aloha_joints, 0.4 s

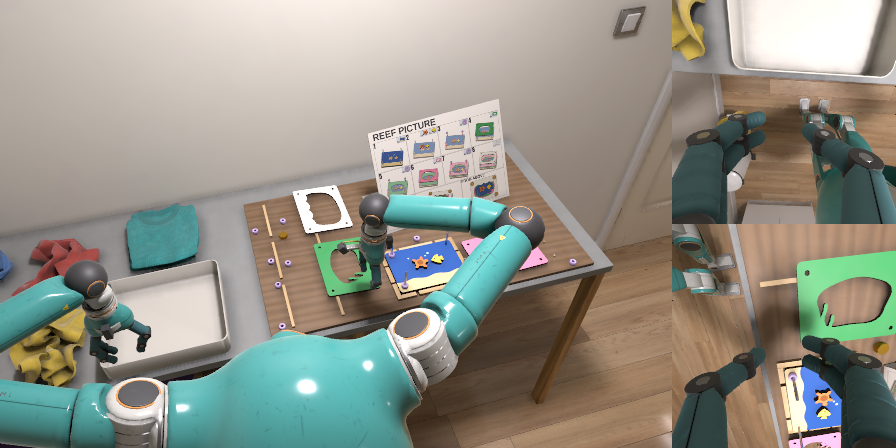R joints 82 82 -69 123 91 -80 65, 402 -264 121, 5 2 -100, 100 -8 5, 38, tips 0 -28 146, 12 27 147, -12 27 146. L joints 82 102 -62 137 -75 84 -33, 306 308 185, 0 0 -100, 0 -100 0, 38, tips 0 28 145, 12 -27 147, -12 -27 147. Torso joints 470. Base. Camera -429 10 1174, 69 -16 -71, -26 -96 -4
[1.440, 1.775, -1.079, 2.400, -1.306, 1.457, -0.584, 0.31, 0.000, 0.028, 0.145, 0.012, -0.027, 0.147, -0.012, -0.027, 0.147, 1.424, 1.425, -1.206, 2.139, 1.586, -1.397, 1.127, 0.31, 0.000, -0.028, 0.146, 0.012, 0.027, 0.147, -0.012, 0.027, 0.146, 0.470, 0.000, 0.000, 0.000]

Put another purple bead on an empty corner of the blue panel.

[1.437, 1.774, -1.081, 2.399, -1.308, 1.455, -0.585, 0.31, 0.000, 0.028, 0.145, 0.012, -0.027, 0.146, -0.012, -0.027, 0.146, 1.492, 1.139, -1.247, 2.144, 1.514, -1.455, 1.198, 0.31, 0.000, -0.028, 0.146, 0.012, 0.027, 0.147, -0.012, 0.028, 0.146, 0.470, 0.000, 0.000, 0.000]
